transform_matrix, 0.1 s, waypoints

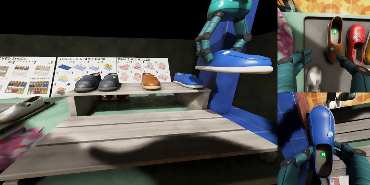R 474 -218 228, -1 1 -100, -1 100 1, 48, tips 0 -33 146, 12 32 146, -12 31 146. L 415 513 113, -20 -2 -98, -9 100 0, 64, tips 0 41 145, 12 -40 146, -12 -40 146. Base. Head 0 15. Camera 190 0 202, 97 0 -26, 0 -100 0
right matrix: -1.000 -0.009 -0.007 0.474 -0.010 1.000 0.010 -0.218 0.006 0.010 -1.000 0.228; gripper: 0.048; thumb: 0.000 -0.033 0.146; index: 0.012 0.032 0.146; middle: -0.012 0.031 0.146
left matrix: -0.974 -0.095 -0.204 0.415 -0.093 0.995 -0.018 0.513 0.205 0.001 -0.979 0.113; gripper: 0.064; thumb: 0.000 0.041 0.145; index: 0.012 -0.040 0.146; middle: -0.012 -0.040 0.146
base: 0.000 0.000 0.000
head: 0.000 0.263

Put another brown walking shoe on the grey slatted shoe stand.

right matrix: -1.000 -0.010 -0.006 0.474 -0.010 1.000 0.008 -0.218 0.006 0.008 -1.000 0.228; gripper: 0.033; thumb: 0.000 -0.007 0.138; index: 0.012 0.011 0.141; middle: -0.012 0.010 0.140
left matrix: -0.975 -0.096 -0.201 0.415 -0.096 0.995 -0.012 0.512 0.201 0.007 -0.980 0.113; gripper: 0.065; middle: -0.012 -0.040 0.147
base: 0.004 -0.005 0.093
head: 0.004 0.265
